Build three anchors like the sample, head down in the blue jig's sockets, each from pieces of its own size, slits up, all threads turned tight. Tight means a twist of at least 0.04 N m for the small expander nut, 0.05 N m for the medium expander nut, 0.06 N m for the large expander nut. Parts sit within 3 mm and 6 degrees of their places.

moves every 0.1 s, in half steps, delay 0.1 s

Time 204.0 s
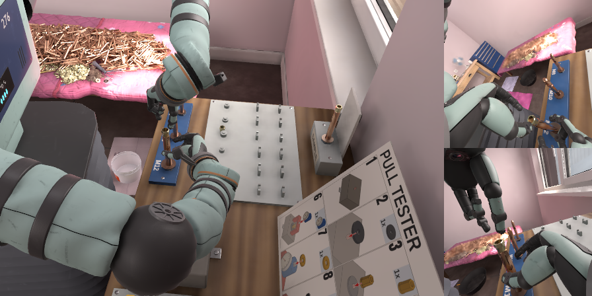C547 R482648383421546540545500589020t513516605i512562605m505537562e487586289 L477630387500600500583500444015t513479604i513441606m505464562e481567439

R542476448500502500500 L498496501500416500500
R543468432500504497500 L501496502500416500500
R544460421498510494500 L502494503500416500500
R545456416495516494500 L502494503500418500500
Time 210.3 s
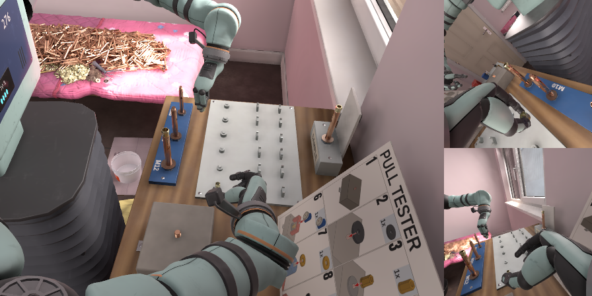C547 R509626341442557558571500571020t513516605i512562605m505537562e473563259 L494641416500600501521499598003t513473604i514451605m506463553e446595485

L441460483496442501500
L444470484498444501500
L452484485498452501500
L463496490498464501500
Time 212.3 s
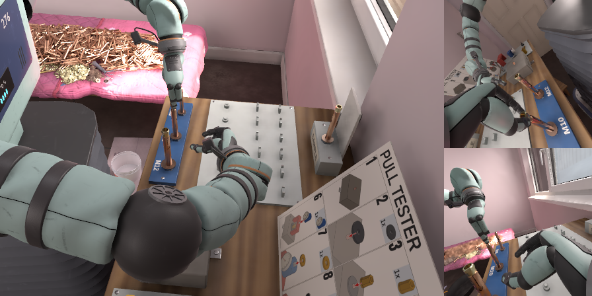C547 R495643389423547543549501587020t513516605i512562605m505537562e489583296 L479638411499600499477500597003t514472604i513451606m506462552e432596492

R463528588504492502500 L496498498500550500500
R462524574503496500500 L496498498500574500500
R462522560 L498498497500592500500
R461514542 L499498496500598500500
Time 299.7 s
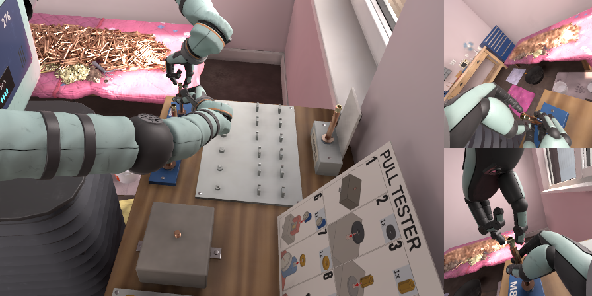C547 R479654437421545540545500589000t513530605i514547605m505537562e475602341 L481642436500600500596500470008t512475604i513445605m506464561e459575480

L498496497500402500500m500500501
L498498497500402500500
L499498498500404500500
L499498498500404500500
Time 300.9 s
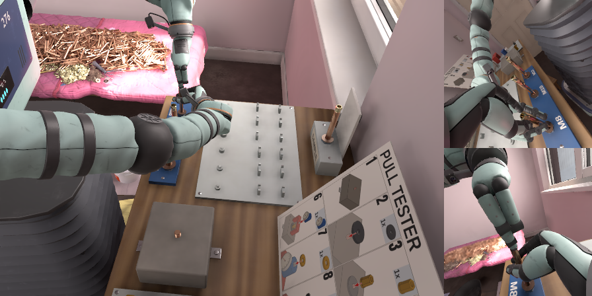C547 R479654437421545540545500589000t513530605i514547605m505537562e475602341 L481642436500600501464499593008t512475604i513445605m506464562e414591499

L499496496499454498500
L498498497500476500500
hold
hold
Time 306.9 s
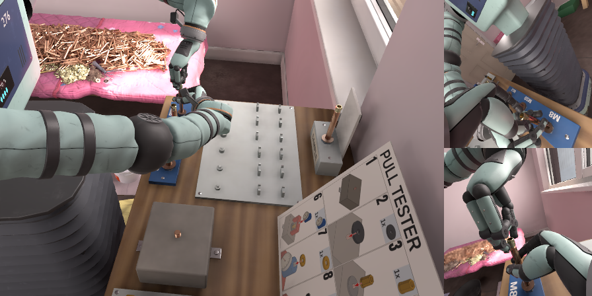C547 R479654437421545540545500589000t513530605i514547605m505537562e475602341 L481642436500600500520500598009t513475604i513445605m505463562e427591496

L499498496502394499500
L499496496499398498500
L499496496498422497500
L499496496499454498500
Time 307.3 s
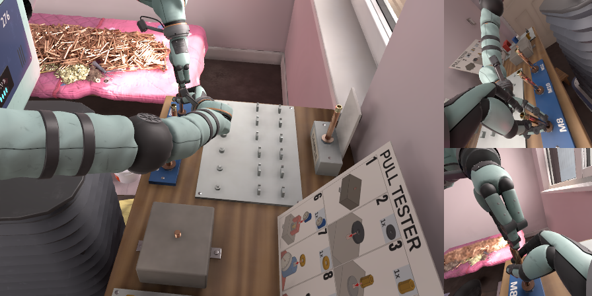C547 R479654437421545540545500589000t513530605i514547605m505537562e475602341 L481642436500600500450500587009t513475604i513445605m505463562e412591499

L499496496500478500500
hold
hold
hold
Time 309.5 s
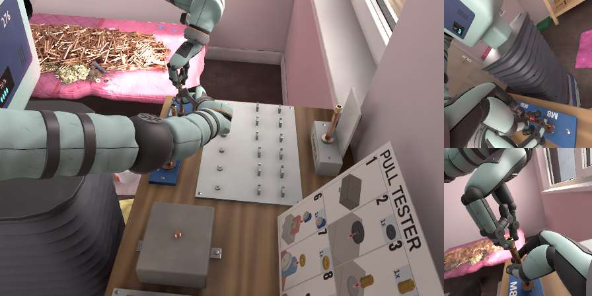C547 R479654437420545540545500589000t513530605i514547605m505537562e475602341 L481642436500600499575500567001t513471604i514452605m505463556e444585489

L499496498502600499500
L499496498502600499500
L499496498502598499500m500499498
L497496500502598499500
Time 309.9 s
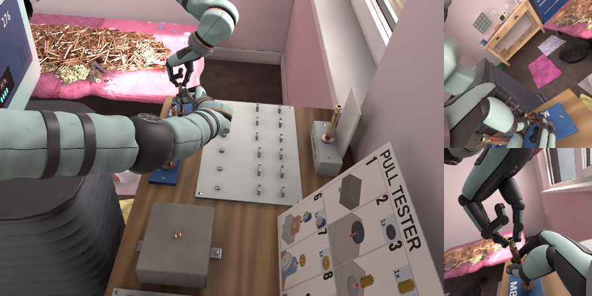C547 R479654437420545540545500589000t513530605i514547605m505537562e475602341 L481642436500600499600500498001t513471604i514452605m505463554e457577481

L497496500502598499500
L499496498500598500500
L498496497500598500500
L498496497502598499500
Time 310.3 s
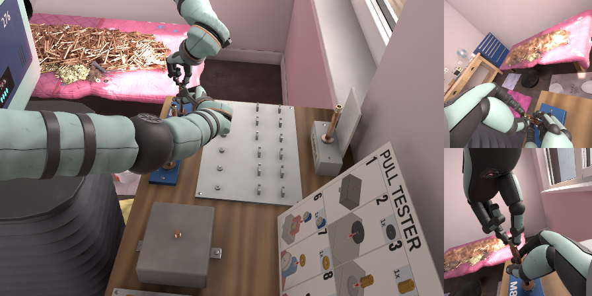C547 R479654437420545540545500589000t513530605i514547605m505537562e475602341 L481642437500600499571500430001t513471604i514452605m505462553e465567474

L499496498502598499500
L499496498500596500500e505468489
L500496497500596500500
L500498497500592500500
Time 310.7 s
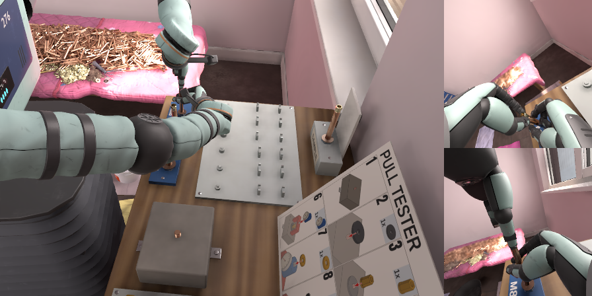C547 R479654437420545540545500589000t513530605i514547605m505537562e475602341 L481642437500600500504500400001t513471604i514452605m505462552e466558472

L498496497500570500500
L496496498500544500500
L498496497500522500500
hold
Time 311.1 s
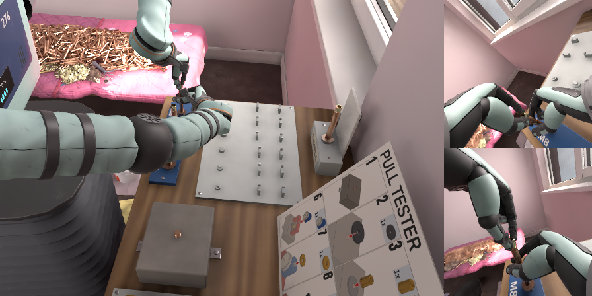C547 R479654437421545540545500589000t513530605i514547605m505537562e475602341 L481642436500600500458500409001t513471604i514452605m505462552e464554473

hold
L499496498500494500500t501491497i501508497
L499496498500490500500t500497499i500503499
L497496500500488500500t500501500i500499500
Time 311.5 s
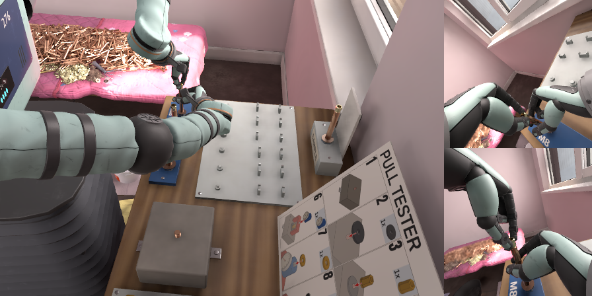C547 R479654437421545540545500589000t513530605i514547605m505537562e475602341 L481642436499600500460500409002t513471604i514452605m505462552e465555473

L496498498500480500500t500501500i500499500
L498498497500460500500t500502500i500498500
L499496498500438500500t500502500i500498500
L499496498502416499500t500503500i500497500e508534497
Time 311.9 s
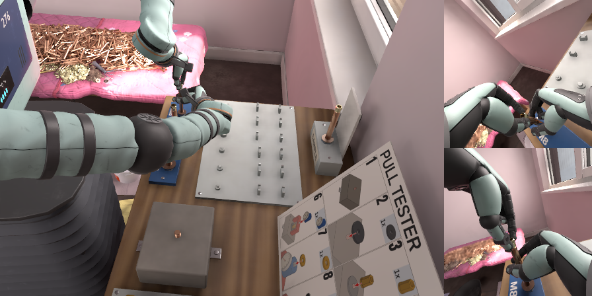C547 R479654437421545540545500589000t513530605i514547605m505537562e475602341 L481642436500600500482500402005t513473604i514450605m505462552e466557471

L499498498502400499500t500502500i500497500m500500502
L499498498500394500500i499497500m500500503
L496496498500394500500t500501500m500501504
L496496498500394500500m500501506
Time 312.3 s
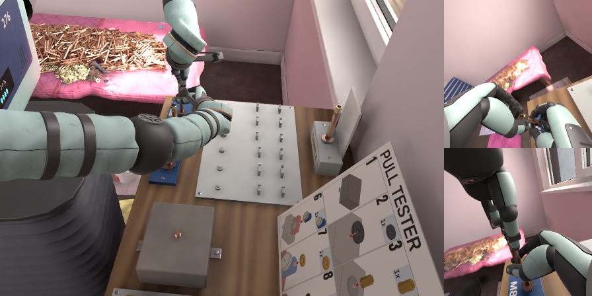C547 R479654437421545540545500589000t513530605i514547605m505537562e475602341 L481642436500600500555500417009t513475604i513446605m505462555e465567474

L498498497500392500500m500500504
L498498497500392500500m500499503e461560535
L497498500500392500500m500500502
L497498500500394500500m500500502
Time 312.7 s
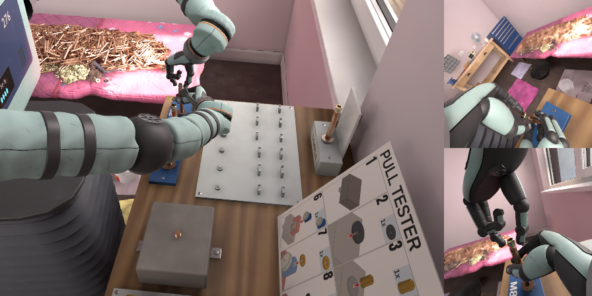C547 R479654437421545540545500589000t513530605i514547605m505537562e475601341 L481642436500600500599500485009t513476604i513446605m505462559e456578482

L499498498500394497500
L498498497502392499500m500500501
L498496497500392500500m500500501
L499496498499392498500
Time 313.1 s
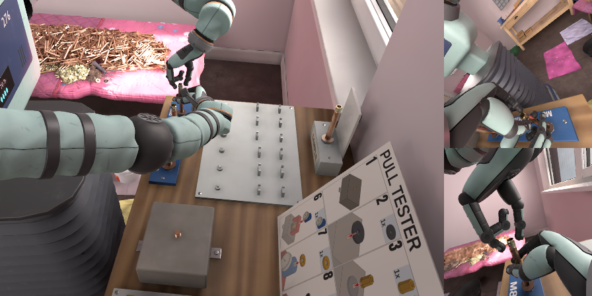C547 R479654437421545540545500589000t513530605i514547605m505537562e475602341 L481642436500600500579500562009t513476604i513446605m505463561e441588490

L499498498499392498500
L498498497500392500500m500501501
L498498497502392499500
L499498496500394497500
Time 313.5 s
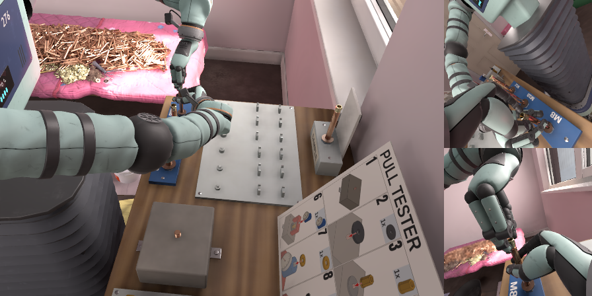C547 R479654437421545540545500589000t513530605i514547605m505537562e475602341 L481642436499600500507500600009t513476604i513446605m505463562e422591497

L499496496500398497500
L499496496499422498500
L498496494498452497500
L499496496499478498500
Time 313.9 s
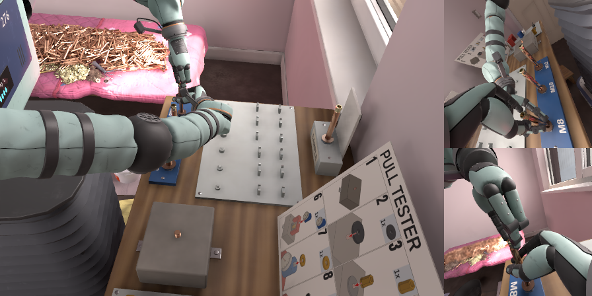C547 R479654437421545540545500589000t513530605i514547605m505537562e475602341 L481642436500600500444500583009t513476604i513446605m505464562e411592499

hold
hold
hold
hold
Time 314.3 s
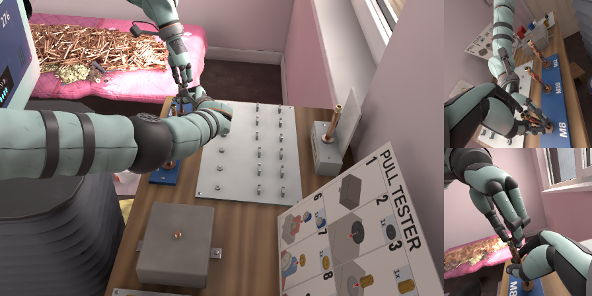C547 R479654437421545540545500589000t513530605i514547605m505537562e475602341 L481642436500600500440500580009t513476604i513446605m505464562e410592499

hold
L498498497502496499500t500496500i500505500
L498498497502494499500
L498496497500500500500t500496500i501506500
L499496498500506500500t500496500i501506500
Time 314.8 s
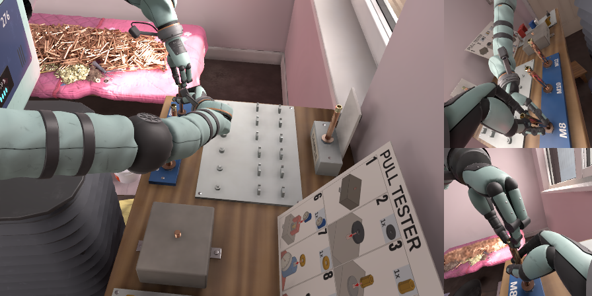C547 R479654437421545540545500589000t513530605i514547605m505537562e475602341 L481642436500600500438500579003t513472604i513450606m505464562e410592499

L499496498500512500500t500496500i501506500
L498496497500520500500t500497499i500504498
L498498497500538500500t500493497i501508496m500500498
L497498500500558500500t501488496i502511495m500500497
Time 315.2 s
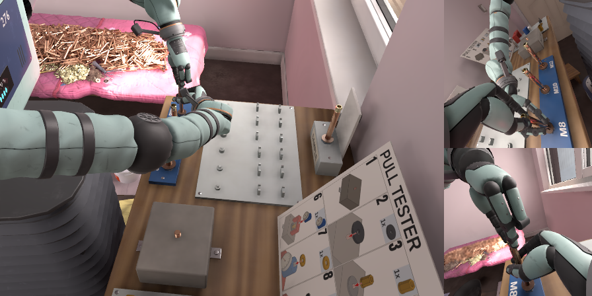C547 R479654437421545540545500589000t513530605i514547605m505537562e475602341 L481642436500600500453500588002t513472604i513452605m505464562e413591499

L497498500500576500500t501488496
L499498498500590500500t501488496m500500497
L499496498500598500500i502511496m500500497
L498496497502600499500
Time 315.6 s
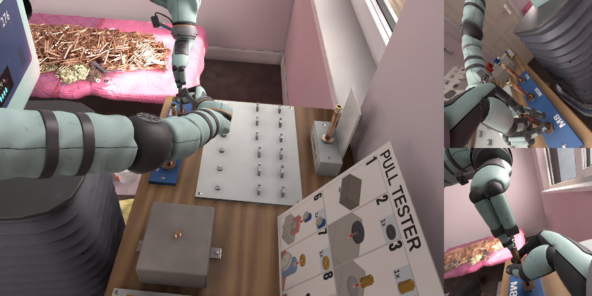C547 R479654437421545540545500589000t513530605i514547605m505537562e475602341 L481642436500600499516501599000t513471604i514453605m505464558e426590496

L498496497502600499500m500500497
L499496498502600499500
L497496500502600499500
L497496500503600500500m500500498
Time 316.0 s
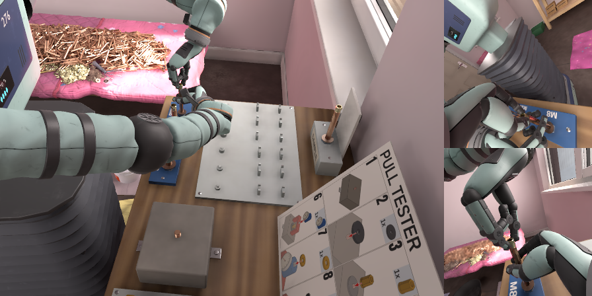C547 R479654437420545540545500589000t513530605i514547605m505537562e475602341 L481642436500600499580500560000t513471604i514452605m505464556e444585490

L499498498503598500500
L499498498502598499500
L497496500502600499500m500499498
L497496500502600499500
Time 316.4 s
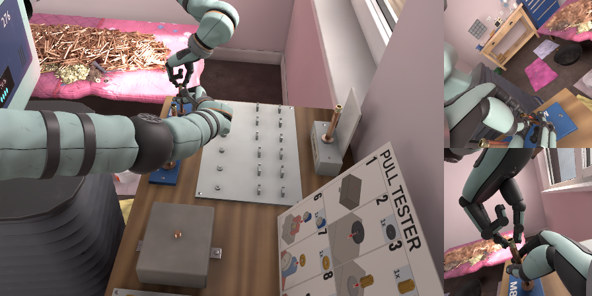C547 R479654437420545540545500589000t513530605i514547605m505537562e475602341 L481642436500600500599500490000t513471604i514452605m506463554e457577481

L499496498500600500500
L499496498500598500500
L499496498500598500500
L498496497500598500500e520464476
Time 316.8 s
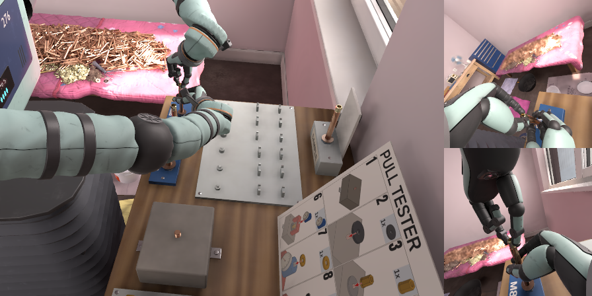C547 R479654437420545540545500589000t513530605i514547605m505537562e475602341 L481642436499600500565500424001t513471604i514452605m506462553e465567474

L499496498502598499500
L499498498500598500500
L500496497500598500500
L498496497500594500500
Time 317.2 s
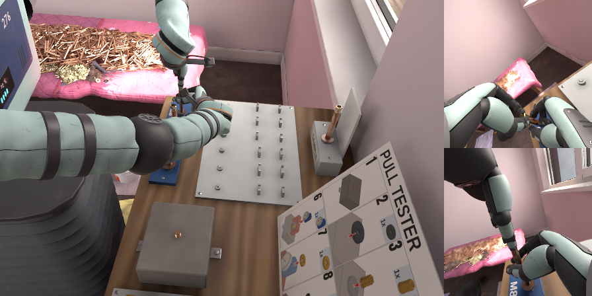C547 R479654437420545540545500589000t513530605i514547605m505537562e475602341 L481642437500600500495500400001t513471604i514452605m506462553e466558471

L498496497500570500500
L498496497500544500500
L498496497500522500500
hold
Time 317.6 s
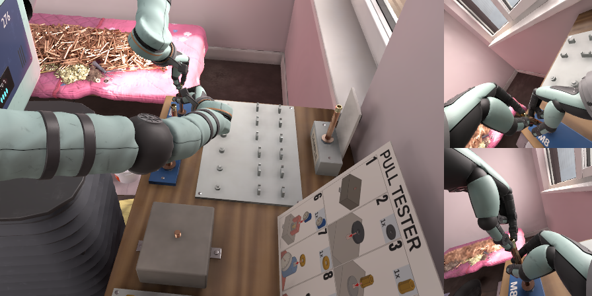C547 R479654437421545540545500589000t513530605i514547605m505537562e475602341 L481642436499600500457500410001t513471604i514452605m506462553e465554472

hold
L499498498499494498500t501492497i501508497
L499498498499490498500t500497499i500503499
L499496498500488500500t500501500i500499500
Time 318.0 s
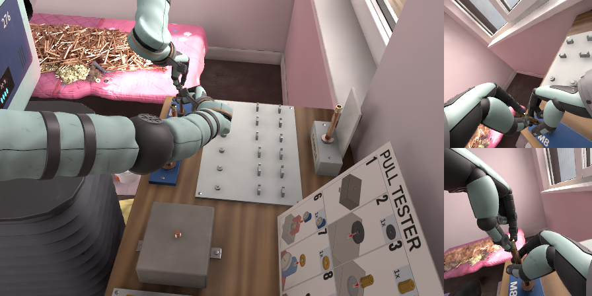C547 R479654437421545540545500589000t513530605i514547605m505537562e475602341 L481642436500600500461500408002t513471604i513452605m506462553e465555472

L499496498500480500500t500501500i500499500e501514502
L497498500500460500500t500502500i500498500
L497496500500438500500t500502500i500498500
L498496497500416500500t501503500i500497500
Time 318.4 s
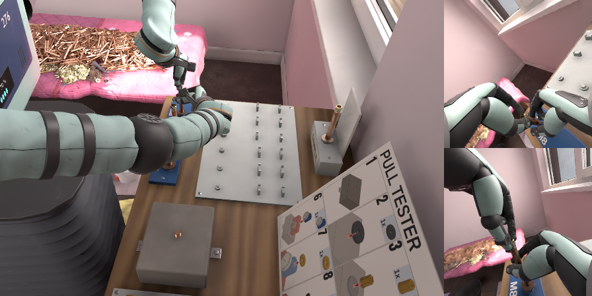C547 R479654437421545540545500589000t513530605i514547605m505537562e475602341 L481642437500600500490500401005t512474604i513450605m506462553e466558472

L498498497500400500500i500496500m500500501
L499498498500394500500t500501500m500501504
L497498500500394500500i499498500
L496496498500392500500m500501506
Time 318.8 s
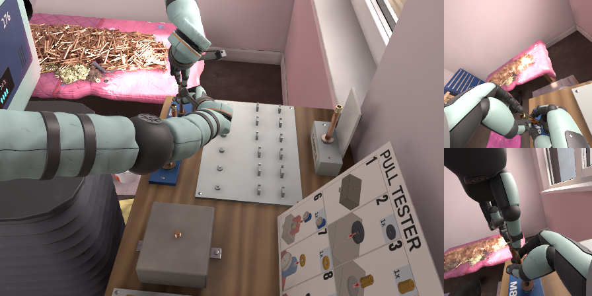C547 R479654437421545540545500589000t513530605i514547605m505537562e475602341 L481642436500600499563500423009t513476604i513446605m506463556e465567474

L498496497500392500500m500500504e471554531
L498498497500394500500
L497498500500392500500m500500502
L497498500500392500500
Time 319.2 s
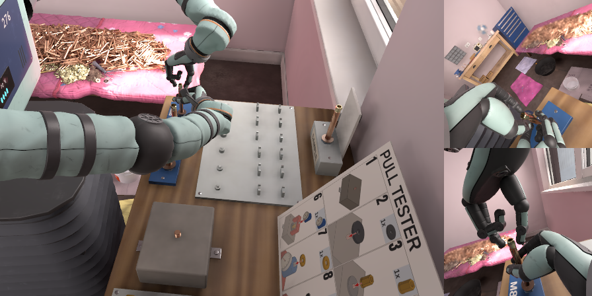C547 R479654437421545540545500589000t513530605i514547605m505537562e475602341 L481642436500600500600500495009t513476604i513446605m506464560e456578482

L499498498500392500500m500500502
L498498497500394500500
L498498497500392500500m500500502
L498496497500392500500
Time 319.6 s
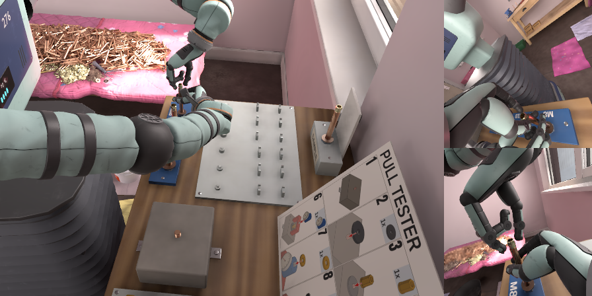C547 R479654437421545540545500589000t513530605i514547605m505537562e475602341 L481642436500600500571500570008t513476604i513446605m506464562e441587491

L499496498502392499500e412530531
L499498498502392499500
L498498497500392497500
L499498496500392497500
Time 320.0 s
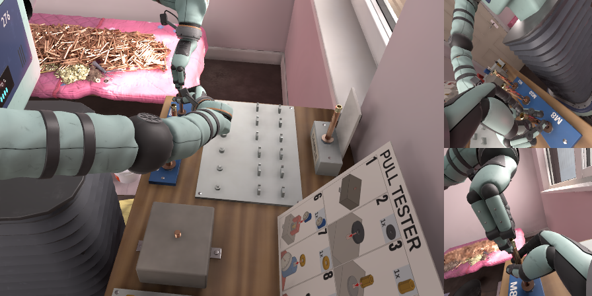C547 R479654437421545540545500589000t513530605i514547605m505537562e475602341 L481642436499600501496499600008t513476604i513446605m506464562e422592497

L499498496499396498500
L498496494498424497500
L498494494498454497500
L499496496499476498500
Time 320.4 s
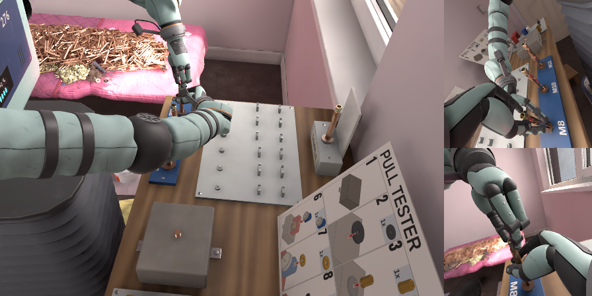C547 R479654437421545540545500589000t513530605i514547605m505537562e475602341 L481642436500600500441500581008t513476604i513446605m506464562e410592499

hold
hold
hold
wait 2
L498498497
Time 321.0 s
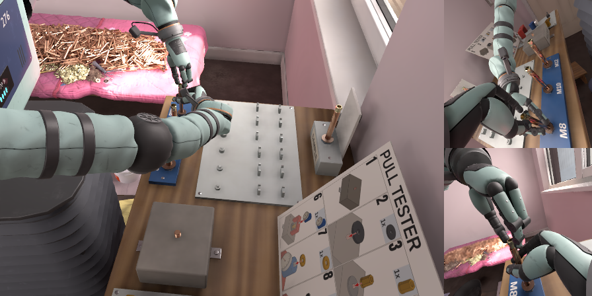C547 R479654437421545540545500589000t513530605i514547605m505537562e475602341 L481642436500600499439501579008t513476604i513446605m506464562e410593499

hold
L498498497503500500500
hold
L499496498500500500500
Lt500498500i500503500
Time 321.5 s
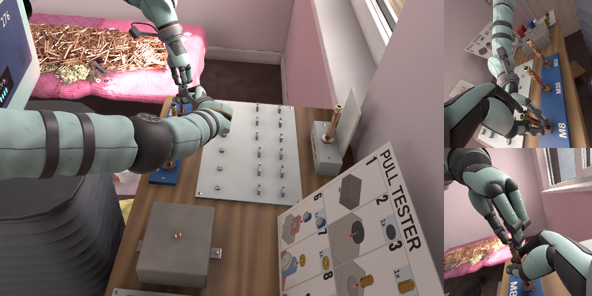C547 R479654437421545540545500589000t513530605i514547605m505537562e475602341 L481642436500600500439500579008t513476604i513446605m506464562e410593498

Lt500496500i501505500
L497496500i501505500
L497496500500504500500t500496500i501505500
L498496497500508500500t500497500i501505500
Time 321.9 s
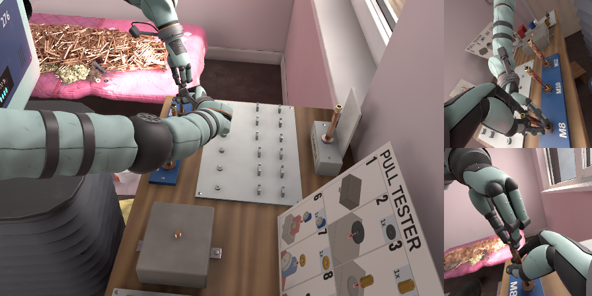C547 R479654437421545540545500589000t513530605i514547605m505537562e475602341 L481642436500600500440500580003t513472604i513450606m506464563e410593499

L498496497500512500500t500499500i500502499
L499496498500520500500t500495498i500506497m500500499
L499498498500538500500t501490497i501510496m500500497
L498498497500558500500t501488496i502511496
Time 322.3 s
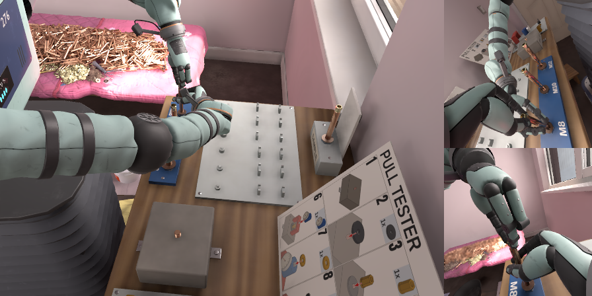C547 R479654437421545540545500589000t513530605i514547605m505537562e475602341 L481642436500600500455500589001t513472604i513452605m506464561e413592499

L498498497500576500500m500500497
L499496498502590499500i502511496m500500497
L499496498502598499500
L499498498500600500500m500500497
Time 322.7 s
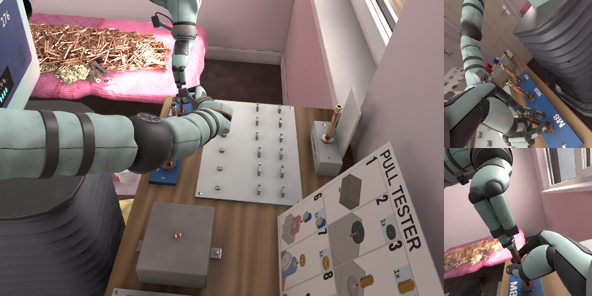C547 R479654437421545540545500589000t513530605i514547605m505537562e475602341 L481642436500600500518500598000t513471604i514453605m506464558e427590496

L496496498500600500500
L496496498502598499500
L499498498502598499500m500500497
L499498498503598500500
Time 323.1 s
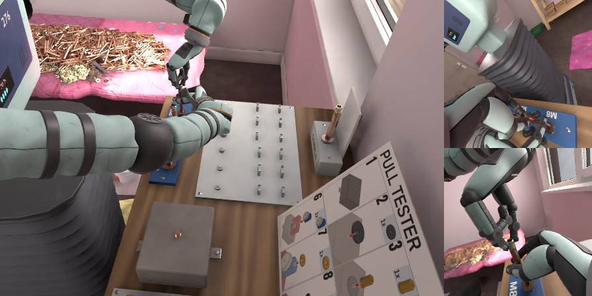C547 R479654437421545540545500589000t513530605i514547605m505537562e475602341 L481642436500600499580500560000t513471604i514453605m506464555e444586489

L499498498503600500500
L499498498502600499500
L497498500502600499500m500499499
L497496500502600499500
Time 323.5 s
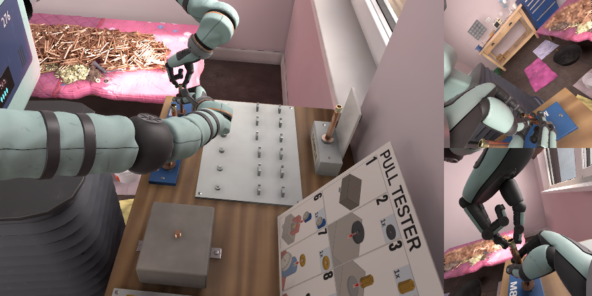C547 R479654437420545540545500589000t513530605i514547605m505537562e475602341 L481643436500600500599500489000t513471604i514453605m506463553e457577481

L499496498500598500500
L499498498500598500500
L499498498502598499500
L498496497500598500500
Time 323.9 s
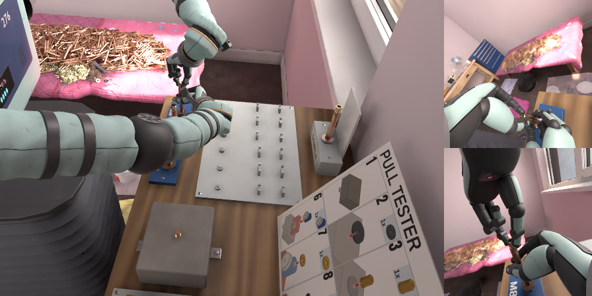C547 R479654437420545540545500589000t513530605i514547605m505537562e475602341 L481643436500600500565500424001t513471604i514453605m506463553e465567474

L499496498500598500500e511468485
L499498498500598500500
L499498498500596500500
L498496497500592500500
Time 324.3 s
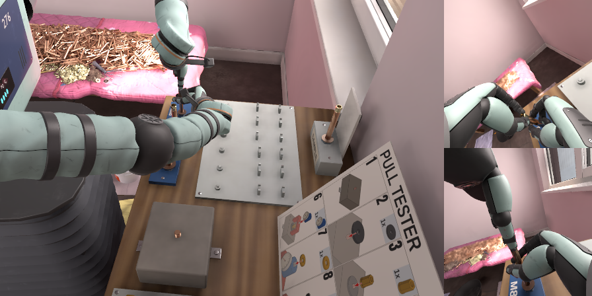C547 R479654437420545540545500589000t513530605i514547605m505537562e475602341 L481643437499600500495500400001t513471604i514453605m506463553e466559472

L498496497500570500500
L498496497500544500500
L499498496500522500500
L499498498
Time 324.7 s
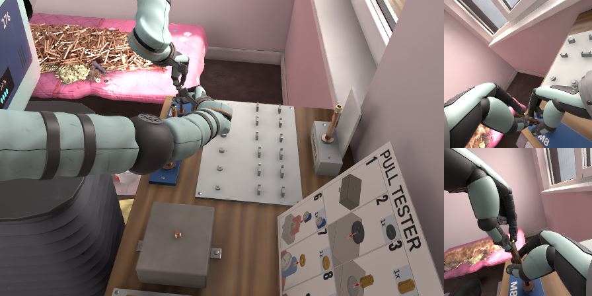C547 R479654437421545540545500589000t513530605i514547605m505537562e475602341 L481643436499600500457500409001t513471604i514453605m506463553e465555472

hold
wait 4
L499496498
hold
hold
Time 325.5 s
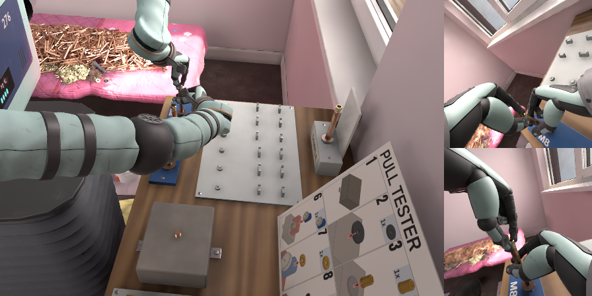C547 R479654437421545540545500589000t513530605i514547605m505537562e475602341 L481642436499600500458500409001t513471604i514453605m506463553e464555473

L499498498499496498500t501491497i501508497
L499498498499492498500t500497499i500503499
L499496498500488500500t500501500i500499500
L498496497501480502500t500501500i500499500
